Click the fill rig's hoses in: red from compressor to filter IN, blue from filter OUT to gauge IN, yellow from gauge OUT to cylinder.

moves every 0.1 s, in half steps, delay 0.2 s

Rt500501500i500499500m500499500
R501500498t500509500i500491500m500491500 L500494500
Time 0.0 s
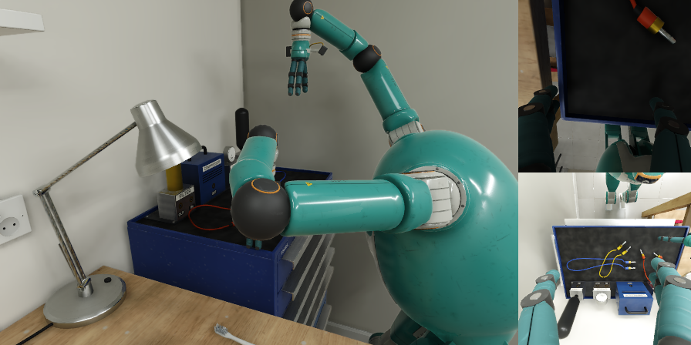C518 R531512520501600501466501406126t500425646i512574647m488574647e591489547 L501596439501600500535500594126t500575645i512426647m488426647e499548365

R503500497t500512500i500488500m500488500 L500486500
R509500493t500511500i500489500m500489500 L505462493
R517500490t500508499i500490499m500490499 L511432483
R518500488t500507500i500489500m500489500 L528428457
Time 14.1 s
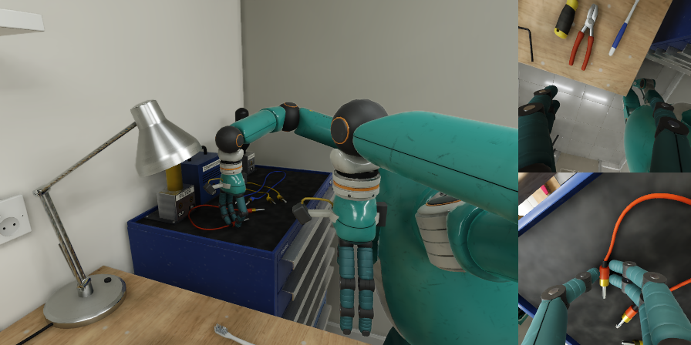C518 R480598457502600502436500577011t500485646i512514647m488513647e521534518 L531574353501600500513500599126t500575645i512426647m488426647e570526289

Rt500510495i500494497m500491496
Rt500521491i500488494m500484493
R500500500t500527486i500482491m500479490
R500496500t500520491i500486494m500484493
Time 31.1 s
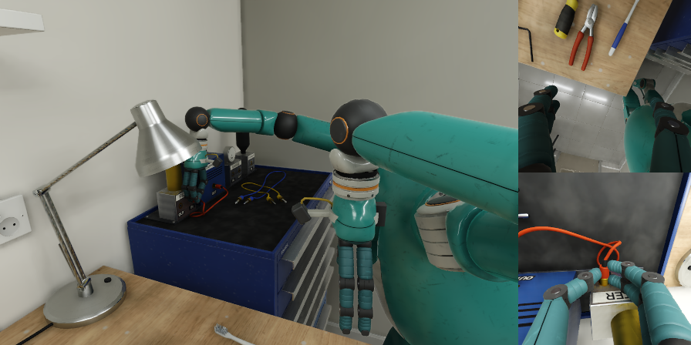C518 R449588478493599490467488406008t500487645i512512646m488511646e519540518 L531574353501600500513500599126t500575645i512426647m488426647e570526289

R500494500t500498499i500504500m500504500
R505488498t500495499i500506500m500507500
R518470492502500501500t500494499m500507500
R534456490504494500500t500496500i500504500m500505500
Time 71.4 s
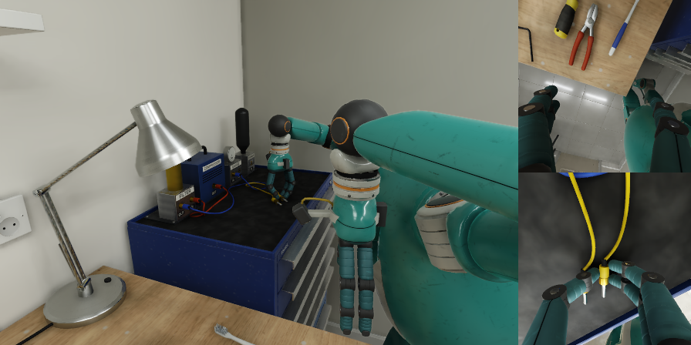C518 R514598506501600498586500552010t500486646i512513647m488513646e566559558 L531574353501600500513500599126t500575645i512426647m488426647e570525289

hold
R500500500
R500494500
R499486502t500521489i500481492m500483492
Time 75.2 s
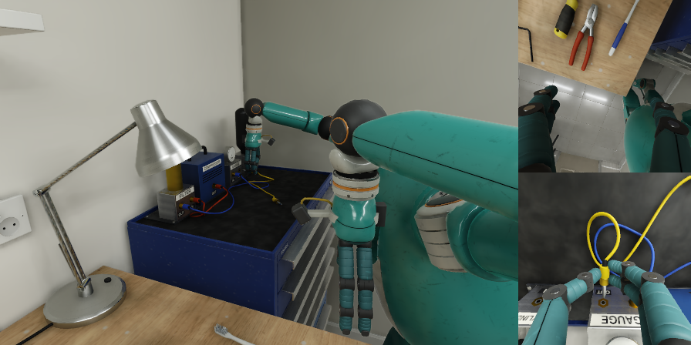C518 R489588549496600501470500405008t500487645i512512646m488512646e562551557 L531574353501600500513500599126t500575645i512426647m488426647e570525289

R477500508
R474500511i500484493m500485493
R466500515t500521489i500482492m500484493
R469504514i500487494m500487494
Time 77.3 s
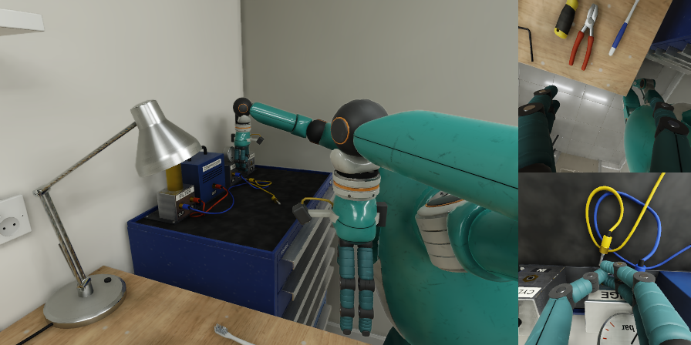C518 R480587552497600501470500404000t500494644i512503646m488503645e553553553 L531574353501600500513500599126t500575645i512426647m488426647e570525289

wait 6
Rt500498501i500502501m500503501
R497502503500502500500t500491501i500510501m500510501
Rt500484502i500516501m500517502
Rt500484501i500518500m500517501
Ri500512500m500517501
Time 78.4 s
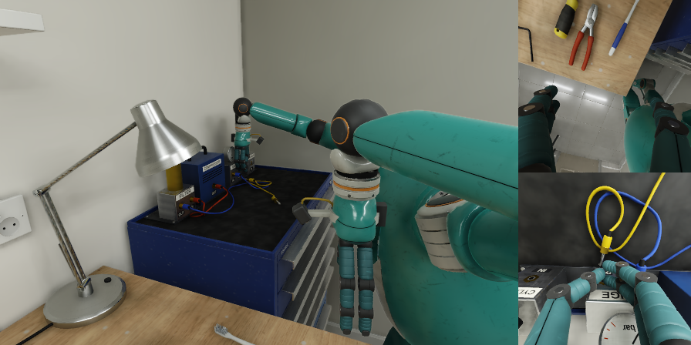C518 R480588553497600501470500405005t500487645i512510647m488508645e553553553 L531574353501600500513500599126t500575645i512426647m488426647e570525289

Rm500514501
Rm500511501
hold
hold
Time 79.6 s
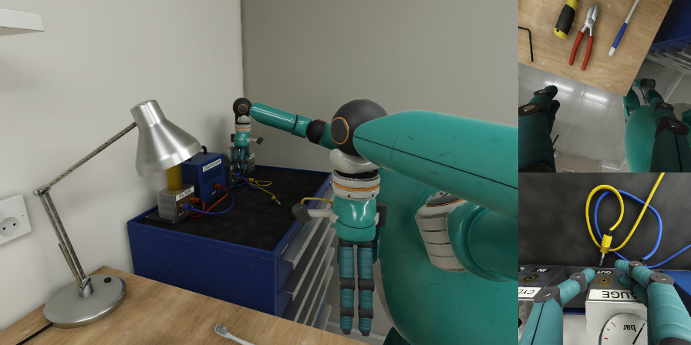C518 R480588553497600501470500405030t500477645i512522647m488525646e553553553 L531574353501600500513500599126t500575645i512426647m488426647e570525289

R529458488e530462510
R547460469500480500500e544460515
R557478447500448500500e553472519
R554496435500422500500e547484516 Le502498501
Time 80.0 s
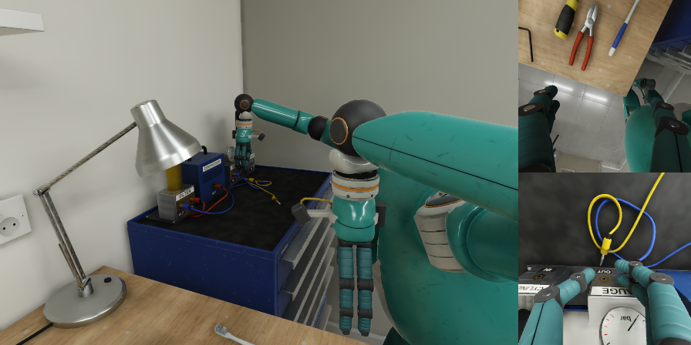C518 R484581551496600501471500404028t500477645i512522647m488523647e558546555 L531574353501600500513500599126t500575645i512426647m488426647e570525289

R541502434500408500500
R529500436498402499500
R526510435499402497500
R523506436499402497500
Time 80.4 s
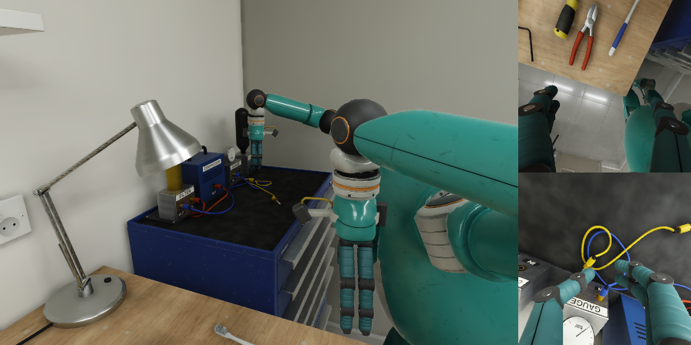C518 R494580537496600500529501404028t500477645i512522647m488523647e566544557 L531574353500600500513500599126t500575645i512426647m488426647e570525289

R525504437501402498500
R525504437500402500500
R527506437498402499500e491500496
R528516436499404497500
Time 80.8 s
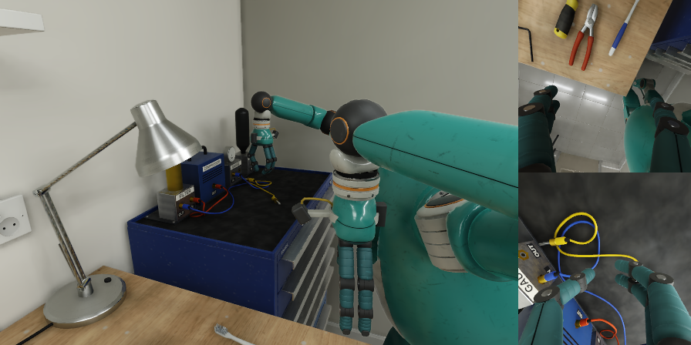C518 R500581523498600498586501448028t500477645i512522647m488523647e565546557 L531574353501600500513500599126t500575645i512426647m488426647e570525289

R526526433500406500500
R524540439500420500500
R520550450498442499500
R513544467499466497500
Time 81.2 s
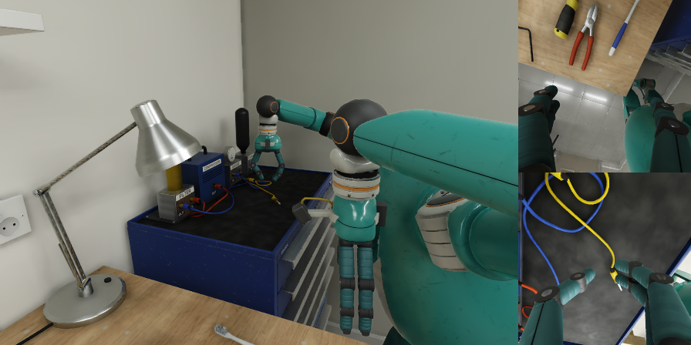C518 R506585509500600497599501516028t500477645i512522647m488523647e561549556 L531574353501600500513500599126t500575645i512426647m488426647e570524289

R507528483500486500500
R502512494500496500500
hold
hold
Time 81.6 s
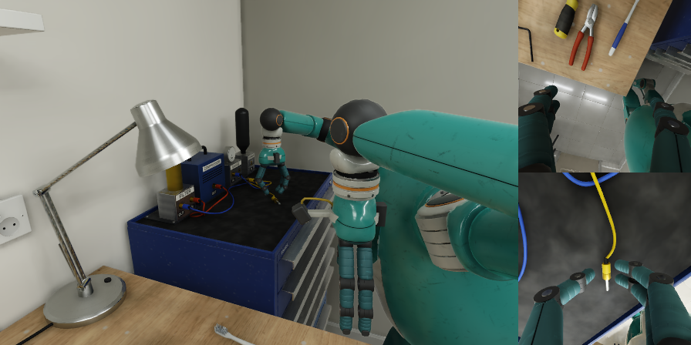C518 R508593503501600497593500537028t500477645i512522647m488523647e560552556 L531574353501600500513500599126t500575645i512426647m488426647e570524289

R500500500
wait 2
R501512496500502500500t500504500i500495500m500495500
R502524494
R504528495500502500500t500504500i500495500m500495500
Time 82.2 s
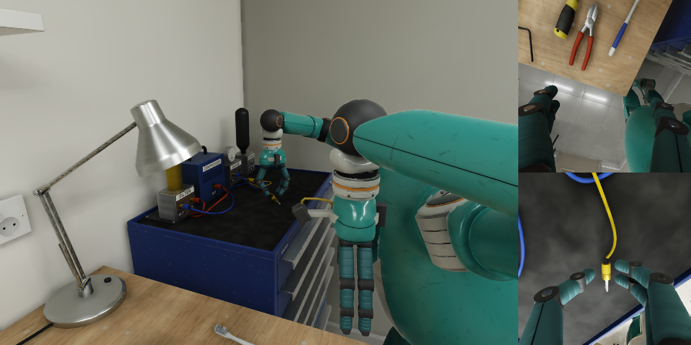C518 R508593503501600497593500537028t500477645i512522647m488523647e560552556 L531574353501600500513500599126t500575645i512426647m488426647e570524289

R501522498t500504500i500495500m500495500
R500514500t500504500i500495500m500495500
Rt500504500i500495500m500495500
Rt500504500i500495500m500494500
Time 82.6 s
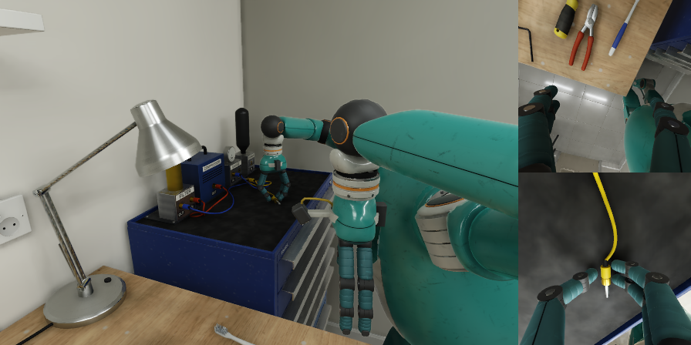C518 R509598502501600497593500536017t500483645i512517647m488516647e560554556 L531574353501600500513499599126t500575645i512426647m488426647e570524289

Rt500504500i500495500m500494500
Rt500499500i500495500m500499499
Rt500504498i500497499m500495498
Rt500514494i500490496m500488495
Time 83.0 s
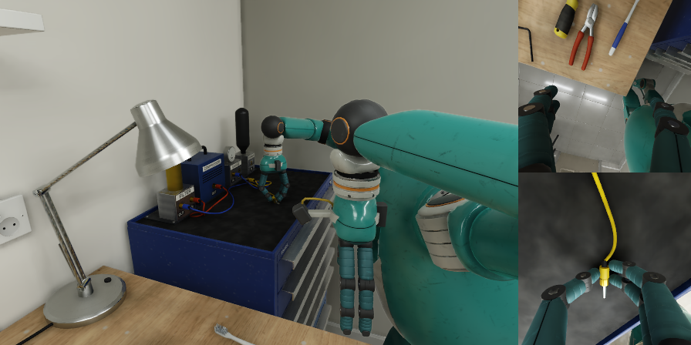C518 R509598502501600497593500536011t500485646i512514647m488513647e560554556 L531574353501600500513499599126t500575645i512426647m488426647e570524289

Rt500524488i500483492m500482492
R498504499t500525487i500481492m500480491
R500502500i500482492
R500496500
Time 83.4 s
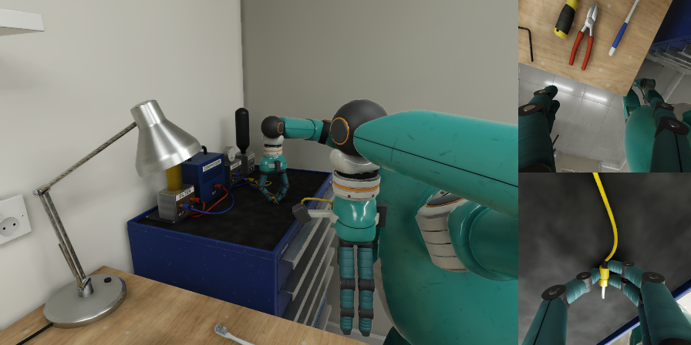C518 R509598502501600497593500536008t500487644i512512646m488512646e560554556 L531574353501600500513499599126t500575645i512426647m488426647e570524289

R500484500
R499458502499504502500t500521489i500484493m500482492
R499436508500514500500t500516493i500488495m500486494
R496436526500542500500
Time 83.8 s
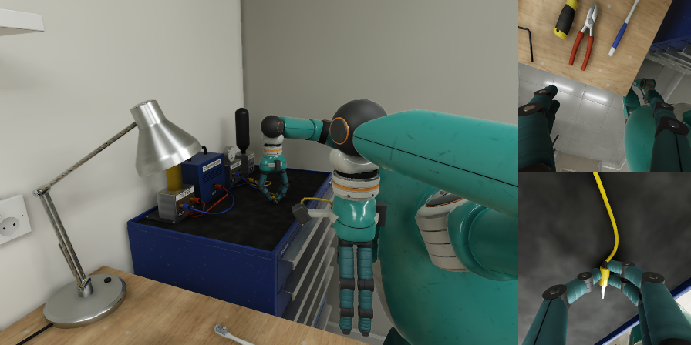C518 R509594502501600497594500535007t500488644i512512646m488511646e560552556 L531574353501600500513500599126t500575645i512426647m488426647e570524289

R494452547500572500500
R494466558500588500500e538464508
R494476560500592500500
R492482559500592500500
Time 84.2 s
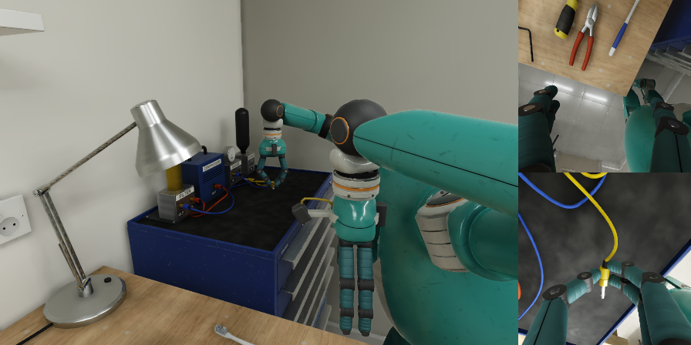C518 R508584509500600497600500498008t500487645i512512646m488511646e565546557 L531574353501600500513499599126t500575645i512426647m488426647e570524289

R492490559500592500500
R492496559501592503500
R492502559502592501500
R492510559500592500500
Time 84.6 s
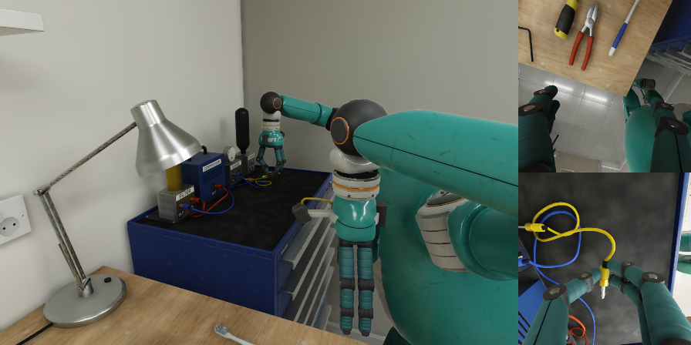C518 R506581522498600497576500435008t500487645i512512646m488511646e572542558 L531574353501600500513499599126t500575645i512426647m488426647e570524289

R491514556500590500500
R491518556502590501500
R489520554502586501500
R484522545499572502500
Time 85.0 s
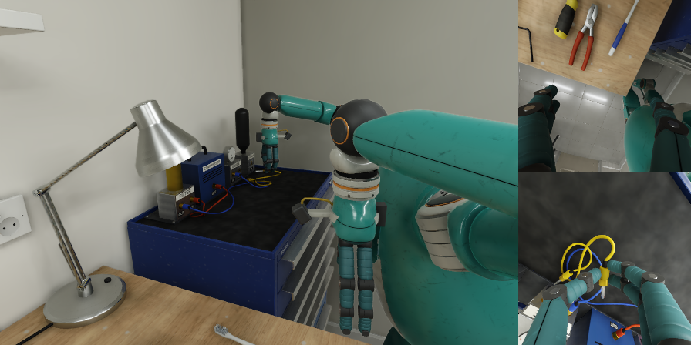C518 R504583535497600499519500402008t500487645i512512646m488511646e576540559 L531574353501600500513499599126t500575645i512426647m488426647e570524289

R480520535499556502500
R481516521500536500500
R486510507502518501500
R495504502
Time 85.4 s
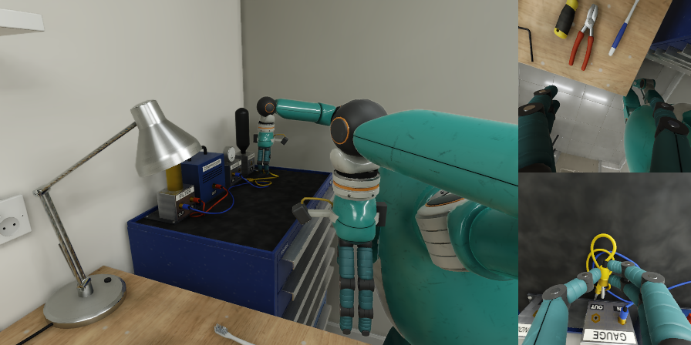C518 R501587544496600501470500405008t500487645i512512646m488511646e574542559 L531574353501600500513499599126t500575645i512426647m488426647e570524289

hold
R500500500
hold
hold
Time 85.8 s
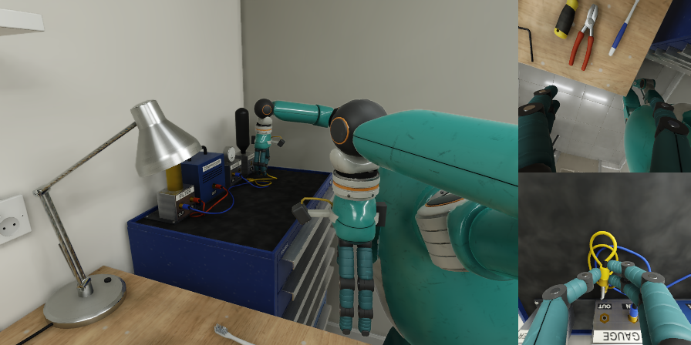C518 R499588544496600502466500406008t500487645i512512646m488511646e574543559 L531574353501600500513500599126t500575645i512426647m488426647e570524289

R490500505
R479500509498498499500e478506496
R469500514498496499500e469512496
R463500518500494500500e466510493
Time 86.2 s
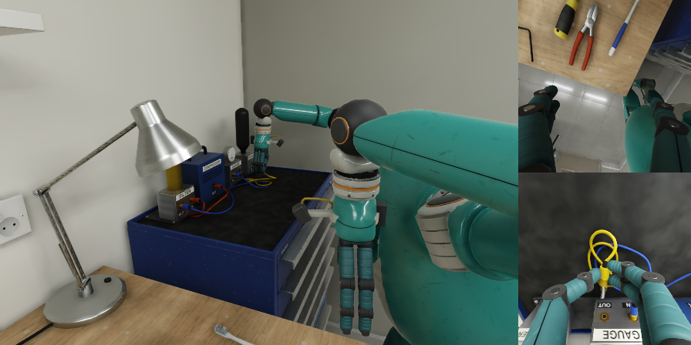C518 R497588545496600501466500406008t500487645i512512646m488511646e572544558 L531574353501600500513500599126t500575645i512426647m488426647e570524289

R466502516500494500500e464516492
R471498514502494501500e471510493
R477502510
R479498509
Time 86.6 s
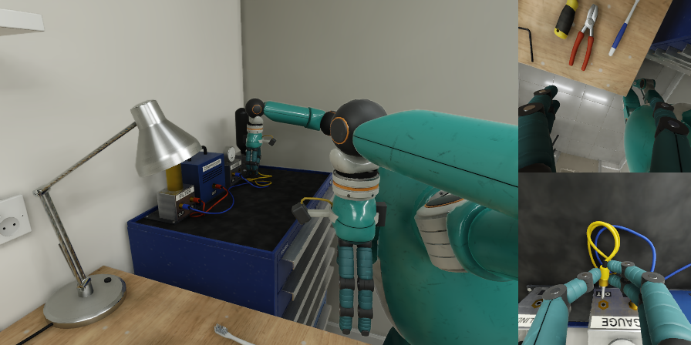C518 R490588549497600501470500404008t500487645i512512646m488511646e565546557 L531574353501600500513500599126t500575645i512426647m488426647e570525289

R480500507
R479500509
R477500510
R477498510
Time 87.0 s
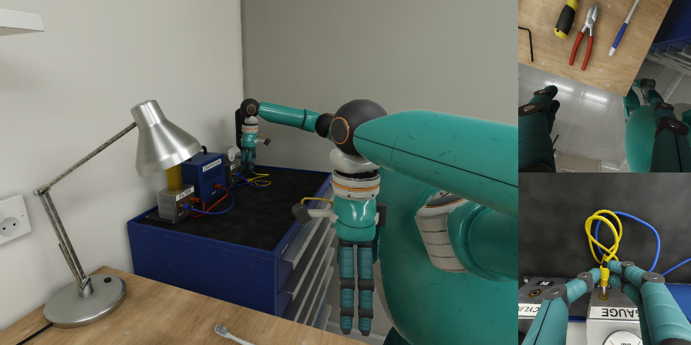C518 R485588550497600501471500404008t500487645i512512646m488511646e560548555 L531574353501600500513500599126t500575645i512426647m488426647e570525289

R477498510t500518491i500487495m500485494
R477500510t500520489i500485493m500483492
R477500510t500523488i500483492m500481491
R479500511t500523487i500481491m500480490
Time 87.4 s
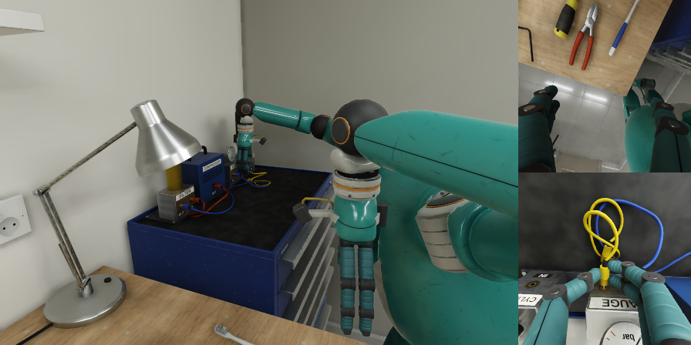C518 R482588552497600501471500404008t500488645i512512646m488512647e556549554 L531574353500600500513499599126t500575645i512426647m488426647e570525289

R484500509
hold
hold
hold
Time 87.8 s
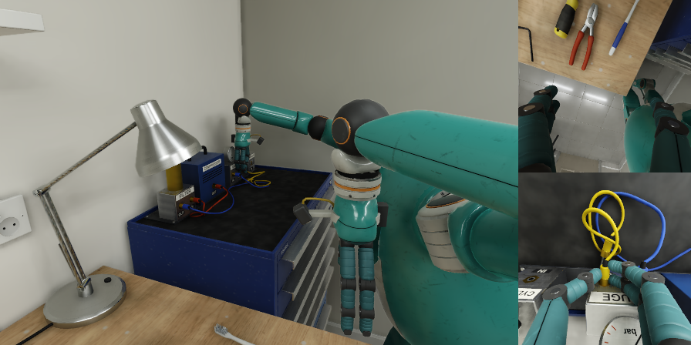C518 R480588553498600501471500404007t500488644i512512646m488512647e554549553 L531574353500600501513499599126t500575645i512426647m488426647e570525289

R494500504
R499500502
R502502501500502500500
R502502501
hold
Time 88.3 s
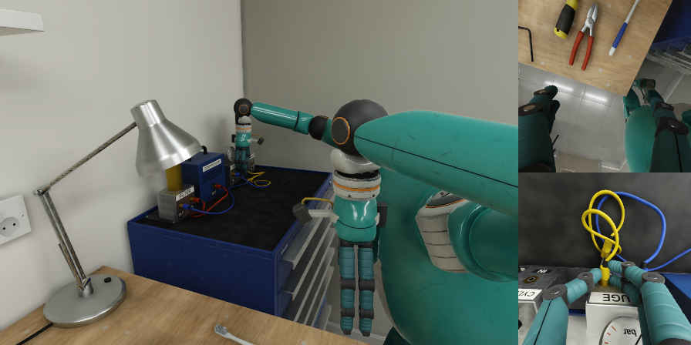C518 R481588553497600501471500404007t500488644i512512646m488512647e555549553 L531574353501600500513499599126t500575645i512426647m488426647e570525289

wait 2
Rt500512495i500490496m500489496
R499502502t500499500i500499500m500499500
R499502502500502500500t500498500i500501500m500501500
R499500502t500497500i500502500m500502500
R499498502t500497500i500503500m500503500
R502492501
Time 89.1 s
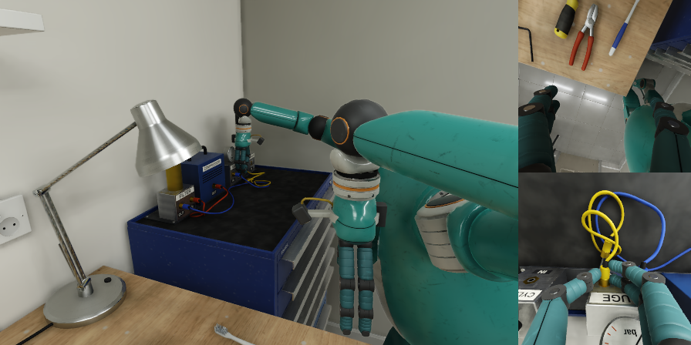C518 R481588553497600501470500405012t500486644i512514646m488514647e555549553 L531574353501600500513499599126t500575645i512426647m488426647e570525289

R508478497t500499499m500502499
R515466489t500500499
R533464476t500499501i500501500m500502500
R548472465499498502500t500498501
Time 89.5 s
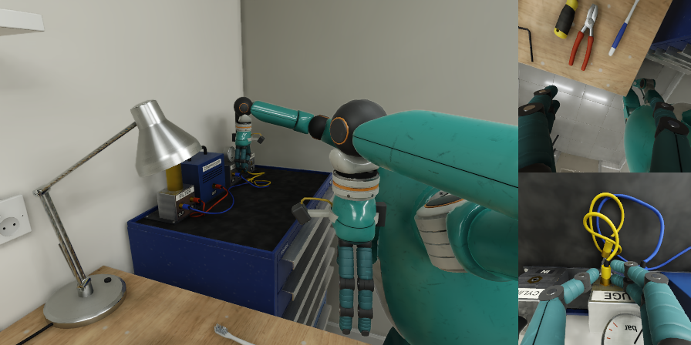C518 R482585552497600501470500405016t500484644i512516646m488516647e556548554 L531574353501600500513500599126t500575645i512426647m488426647e570525289

R558488456499496502500t500498501i500501500m500501500
R559502454500496500500t500498501i500501500
R550508460498496499500
R537510467498496499500
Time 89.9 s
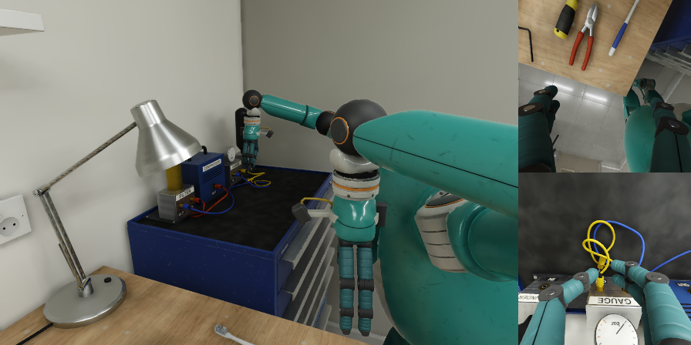C518 R492581544496600501471500404018t500482645i512517646m488518647e566544557 L531574353501600500513499599126t500575645i512426647m488426647e570525289

R523506481
R510502491
R503500497500498500500
hold
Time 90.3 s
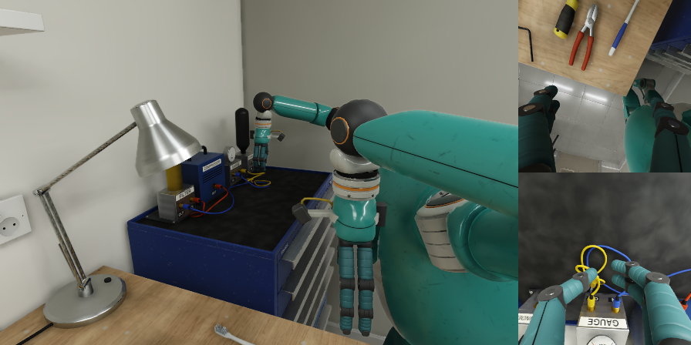C518 R499582539496600501473500404020t500481646i512518647m488518646e571542558 L531574353501600500513499599126t500575645i512426647m488426647e570525289

hold
hold
hold
R498504499500508500500
R497508501500520500500
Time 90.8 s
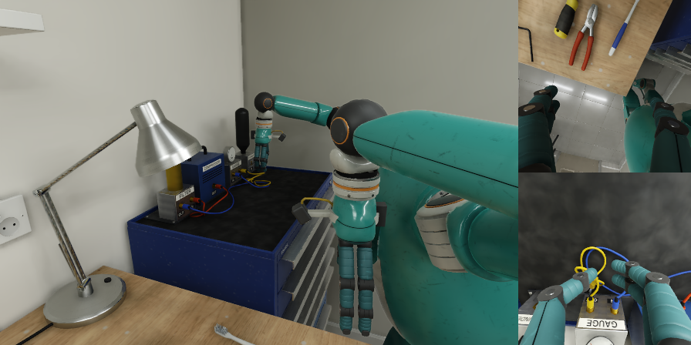C518 R500582538496600501474500403020t500481646i512518647m488518646e572542558 L531574353501600500513500599126t500575645i512426647m488426647e570525289

R497514501500536500500
R495520502498546499500
R493528502498544499500
R493536502500534500500
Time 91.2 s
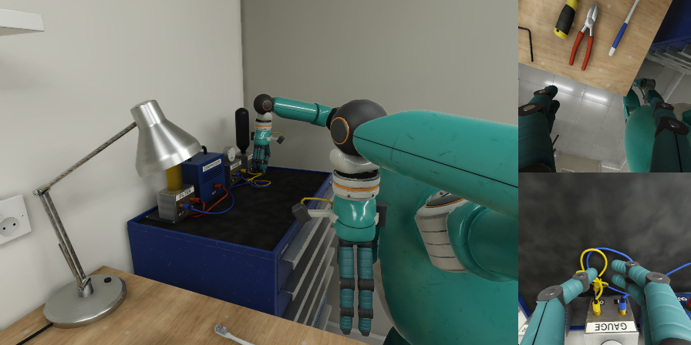C518 R499585539497600502452500412020t500481646i512518647m488518646e571543558 L531574353501600500513500599126t500575645i512426647m488426647e570525289

R496540500502520501500e502504501
R497542501e504502501
R499538502
R500534500
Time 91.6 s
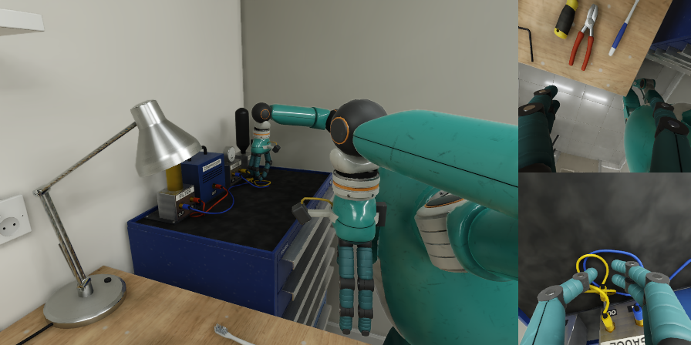C518 R498593539497600503438500422020t500481646i512518647m488518646e571544558 L531574353501600500513500599126t500575645i512426647m488426647e570524289

R498520499
R498510499
R499504502
hold
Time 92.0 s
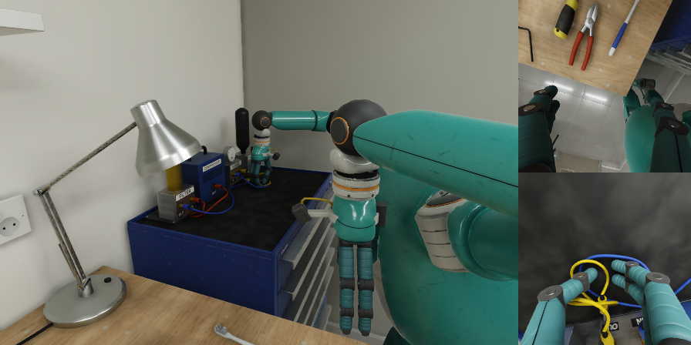C518 R497598539497600502438500421020t500481646i512518647m488518646e571546559 L531574353501600500513500599126t500575645i512426647m488426647e570524289

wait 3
Rt500506500i500496500m500495500
R500502500
Ri500495500
Rt500506500i500495500m500495500
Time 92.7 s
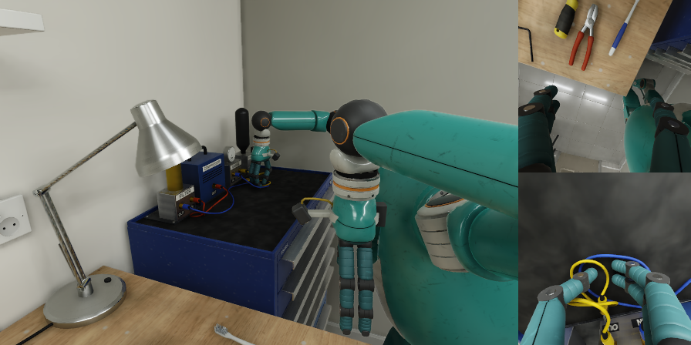C518 R498598539497600502438500421016t500483646i512517646m488516647e571546559 L531574353501600500513499599126t500575645i512426647m488426647e570524289

Rt500506500m500495500
Ri500495500m500495500
Rt500506500i500495500m500495500
Rt500506500i500495500m500495500
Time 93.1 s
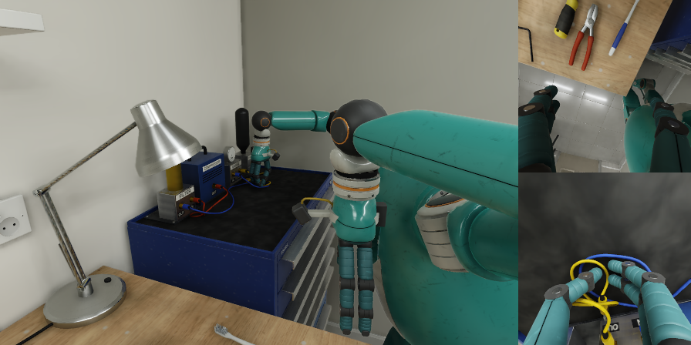C518 R498598539497600503438500421004t500490646i512512646m488511647e571546559 L531574353501600500513499599126t500575645i512426647m488426647e570524289

Rt500506500i500495500m500495500
Rt500506499i500495500m500494499
Ri500495500m500493499
Ri500494500
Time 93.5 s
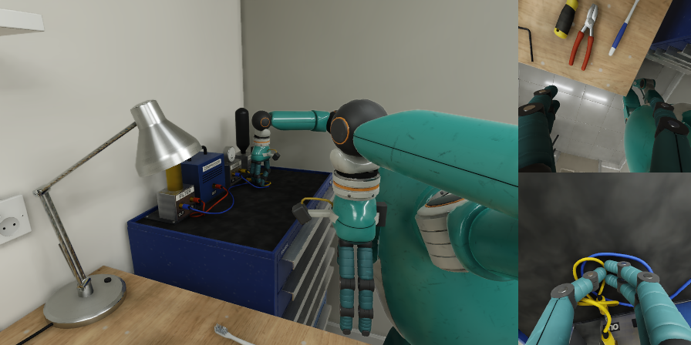C518 R498598539497600503438500421000t500494647i512507647m488507647e571546559 L531574353501600500513499599126t500575645i512426647m488426647e570524289

Rt500507497i500495498m500495498
Rt500518491i500488494m500487494
Rt500526484i500481489m500480489
Rt500527483i500480489m500479488
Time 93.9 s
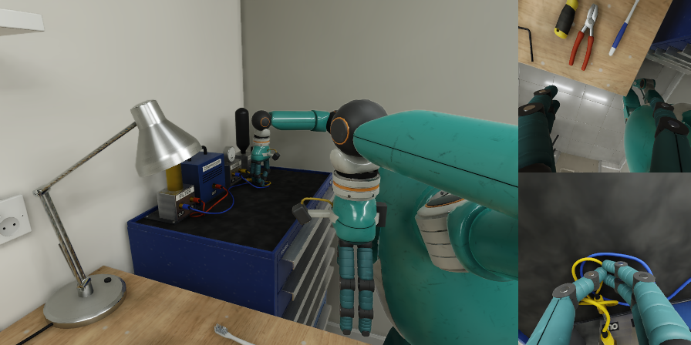C518 R497598539497600502438500421000t500495646i512504647m488504648e571546559 L531574353501600500513499599126t500575645i512426647m488426647e570524289

Ri500481489
Rt500523485
hold
hold
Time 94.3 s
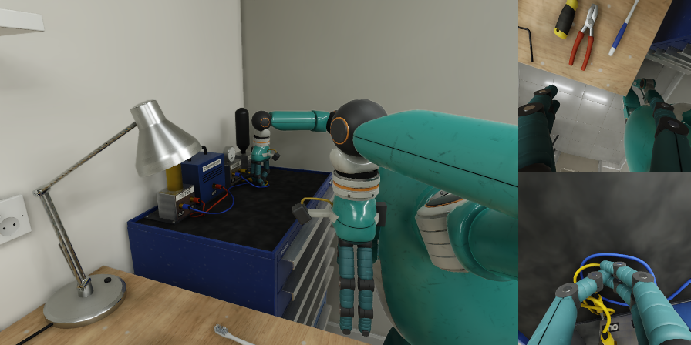C518 R497598539497600503438500421000t500501644i512502646m488502647e571546559 L531574353501600500513499599126t500575645i512426647m488426647e570524289

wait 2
R500500500
R500496500
R505486498500496500500
R514474493500490500500
R529474486500484500500
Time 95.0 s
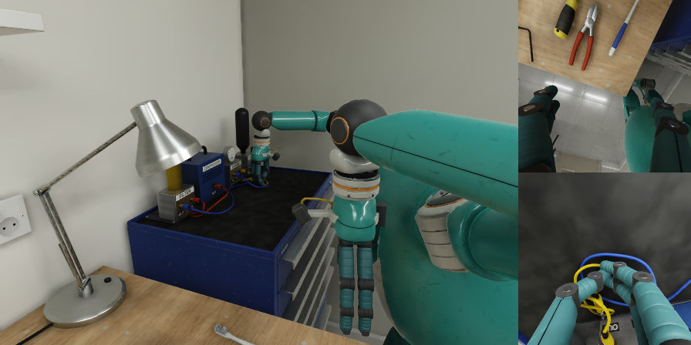C518 R498598539497600502439500421000t500501644i512502646m488501646e571545559 L531574353501600500513500599126t500575645i512426647m488426647e570524289

R543486478500476500500
R551498475498470499500
R551500475498470499500
R543500478500474500500
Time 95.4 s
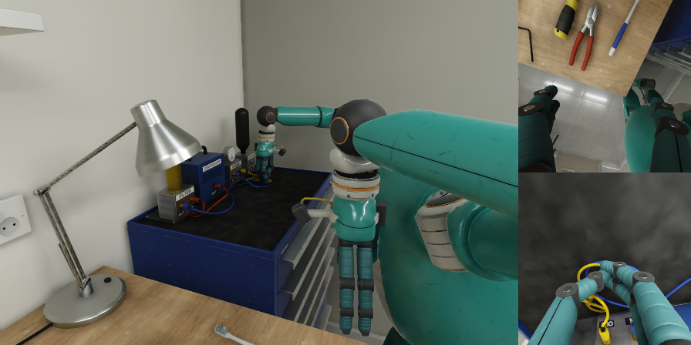C518 R505594535497600502451500413000t500501644i512502646m488501646e579540559 L531574353501600500513499599126t500575645i512426647m488426647e570524289

R535500482500480500500
R524500488498486499500
R513500494499492497500
R505500498
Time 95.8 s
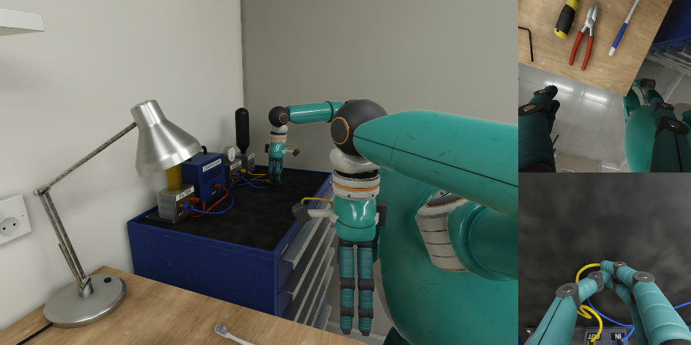C518 R513594531496600501467500406000t500501644i512502646m488500646e586535558 L531574353501600500513499599126t500575645i512426647m488426647e570524289

hold
hold
hold
hold
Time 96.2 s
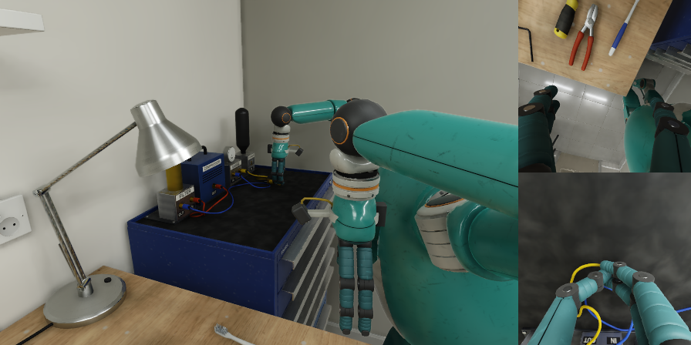C518 R515594531497600501469500405000t500501644i512502646m488500646e586535558 L531574353501600500513500599126t500575645i512426647m488426647e570524289

hold
R497500501501504503500t500521486m500484491
R496500500501508503500t500512491i500489493m500492494
R495500502500512500500t500494498i500504498m500507499
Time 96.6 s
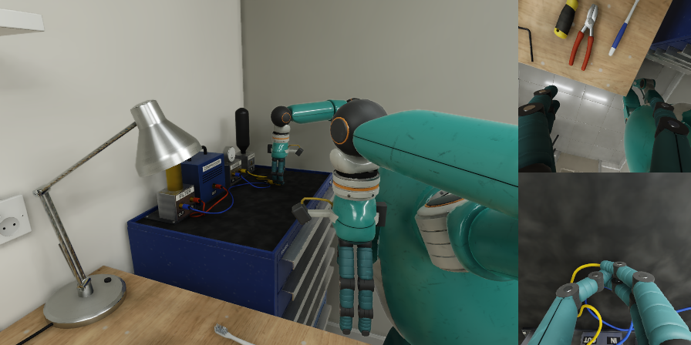C518 R514594531496600501468500405000t500502644i512502646m488499645e586534558 L531574353501600500513500599126t500575645i512426647m488426647e570524289

R494500504500514500500t500481501i500514500m500517501
R494500504500514500500t500481503i500517502m500516502
R495500502500512500500t500481504m500515503
R497504501t500492501i500507501m500507501
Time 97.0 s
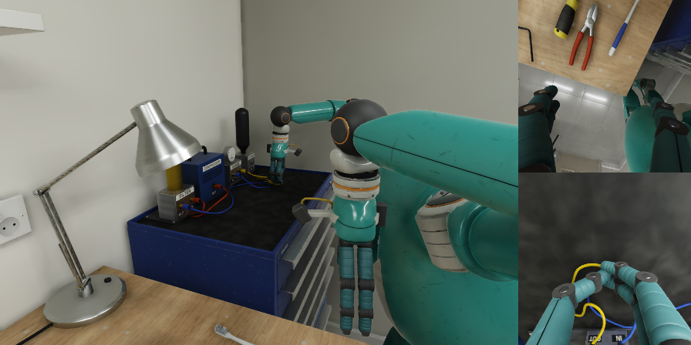C518 R513594531496600502460500408000t500494643i512508645m488507645e585535558 L531574353501600500513499599126t500575645i512426647m488426647e570524289

R499510502500502500500t500497500i500502500
R500518500
R500520500
R500516500
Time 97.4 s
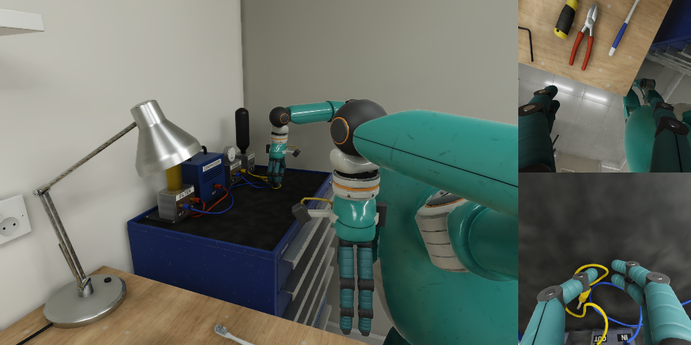C518 R513596532497600502456500410020t500481645i512518646m488517646e585536559 L531574353501600500513499599126t500575645i512426647m488426647e570524289

R500510500
R500506500
Rt500500501
hold
